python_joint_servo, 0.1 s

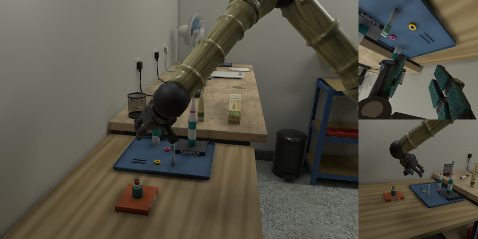R joints 139 13 28 99 -84 -80 -49, 816 -259 153, 25 -73 -63, 95 32 1, 55. Torso joints 505. Camera 793 611 514, -8 -93 -35, -100 8 1
arm.servo_j([2.423, 0.224, 0.497, 1.725, -1.459, -1.393, -0.857])
arm.gripper.move(0.055)
torso.move(0.505)

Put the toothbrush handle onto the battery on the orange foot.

arm.servo_j([2.420, 0.381, 0.509, 1.614, -1.249, -1.440, -0.877])
